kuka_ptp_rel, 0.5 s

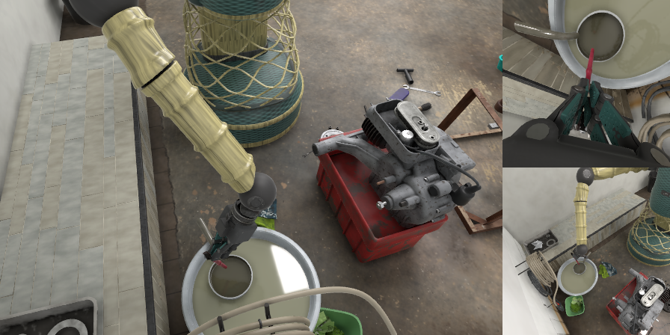R joints 96 18 36 79 83 60 -38, 852 -253 332, 15 -47 -87, 97 26 3, 5. Torso joints 319. Camera 1211 -259 1193, -57 14 -81, 24 97 0

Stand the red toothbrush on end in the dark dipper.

PTP_REL {A1 -1.03, A2 -0.94, A3 0.62, A4 -2.97, A5 1.59, A6 0.06, A7 -5.98}
GRIP(0.0)
